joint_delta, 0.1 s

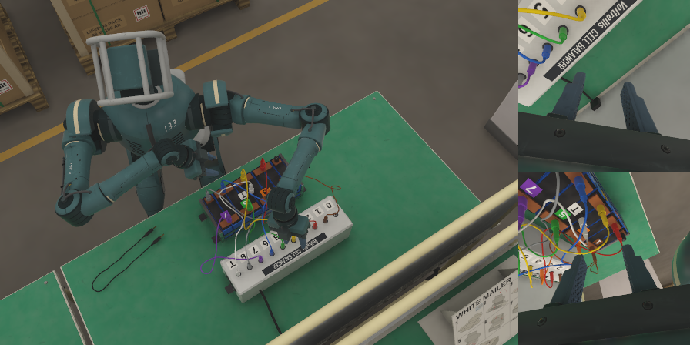R joints 99 2 -74 112 -79 68 -158, 224 168 291, -16 54 -83, -99 -8 14, 44. L joints 117 63 -106 97 -92 90 2, 502 382 254, 24 16 -96, 48 84 26, 44. Torso joints 371. Base. Camera 973 262 1617, -47 3 -88, 15 99 -4

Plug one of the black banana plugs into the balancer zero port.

R499503501503500500500500 L500498500500500501502500 B500498495
